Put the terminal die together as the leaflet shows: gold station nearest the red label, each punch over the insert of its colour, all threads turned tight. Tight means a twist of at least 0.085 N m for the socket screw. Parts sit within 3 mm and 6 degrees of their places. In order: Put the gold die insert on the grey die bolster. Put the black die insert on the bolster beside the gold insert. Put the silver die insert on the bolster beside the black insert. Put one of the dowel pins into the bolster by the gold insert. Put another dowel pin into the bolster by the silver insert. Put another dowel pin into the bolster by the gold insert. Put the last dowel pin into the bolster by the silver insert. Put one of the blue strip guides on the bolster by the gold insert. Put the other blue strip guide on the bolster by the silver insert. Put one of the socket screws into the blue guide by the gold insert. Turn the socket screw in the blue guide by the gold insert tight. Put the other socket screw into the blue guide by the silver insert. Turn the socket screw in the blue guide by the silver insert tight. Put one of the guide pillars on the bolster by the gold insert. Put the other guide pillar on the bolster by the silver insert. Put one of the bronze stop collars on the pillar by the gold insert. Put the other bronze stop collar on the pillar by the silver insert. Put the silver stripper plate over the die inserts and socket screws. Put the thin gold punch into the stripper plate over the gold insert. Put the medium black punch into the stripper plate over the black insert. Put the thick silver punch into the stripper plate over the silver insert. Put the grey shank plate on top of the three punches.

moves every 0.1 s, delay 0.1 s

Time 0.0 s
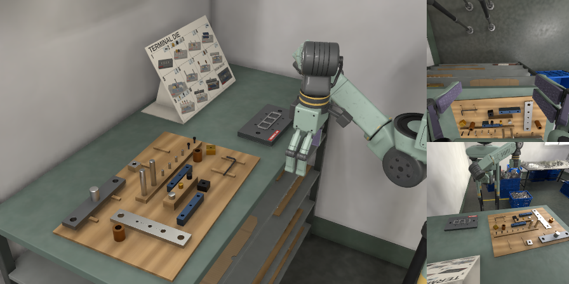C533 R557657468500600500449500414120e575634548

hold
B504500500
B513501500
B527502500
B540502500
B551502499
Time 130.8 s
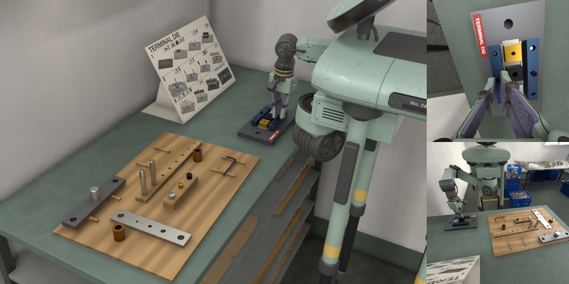C533 R564703604500600500431500572009e648646570

R500500497500557500500e503509502
R500500497500557501500e501506501
R499500497500557501500e501504500
R498500497500557500500e500501501
R498500497500557500500e499503503
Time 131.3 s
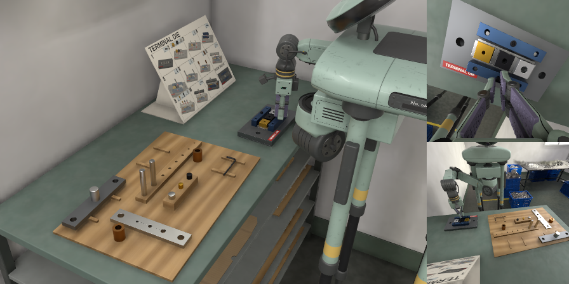C533 R564703602500600500527500596009e649649570

R497500498500557500500e500499501
R497500498500558501500e498493498
R496500499500556500500e498493500
R496500500500556500500e497488498
R496500500500557500500e496489499
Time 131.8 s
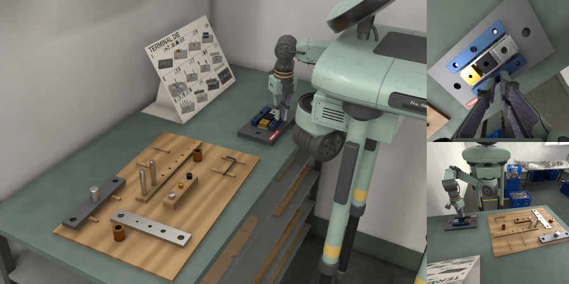C533 R563703601500600500597499525009e648647570

R496500501501557500500e497493500
R496500501501557500500e498501504
R497500502500557500500e498500504
R497500503500557500500e499501504
R498500503500558500500e498503504
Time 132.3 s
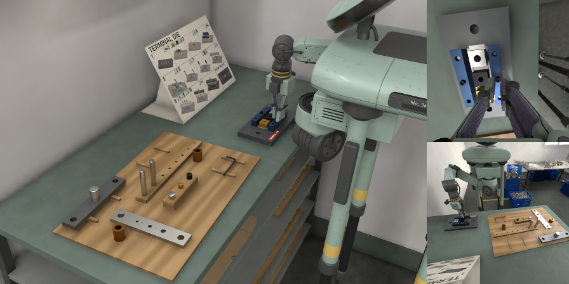C533 R562703601501600500571499429009e646644571

R498500503500553500500e499502503
R499500502500534500500
hold
hold
hold
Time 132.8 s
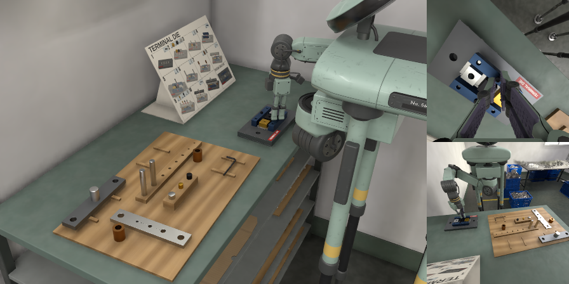C533 R561703602501600499517499401009e645644572

R500500500500500500510
R500500500500500500507
hold
hold
R500499499500487500500
R501497498500464500500
